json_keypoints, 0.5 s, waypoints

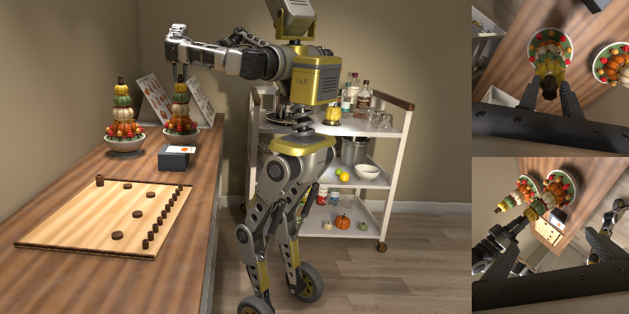R 557 -97 395, -12 75 -65, -26 -65 -71, 110. L 549 155 325, 1 0 -100, 31 95 0, 33. Base. Camera -742 1089 520, 66 -67 -34, -71 -71 4
{"right": {"points": [571.8, -187.3, 473.0, 574.3, -54.6, 441.3, 540.2, -139.6, 349.1]}, "left": {"points": [547.7, 155.3, 445.2, 556.8, 180.3, 325.2, 540.4, 130.0, 325.2]}, "base": [0.0, 0.0, 0.000]}

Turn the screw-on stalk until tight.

{"right": {"points": [571.2, -187.4, 472.8, 573.8, -54.6, 441.1, 539.6, -139.7, 348.9]}, "left": {"points": [547.4, 155.3, 446.1, 535.3, 177.8, 325.9, 561.1, 131.6, 326.3]}, "base": [-0.3, 0.0, 0.000]}
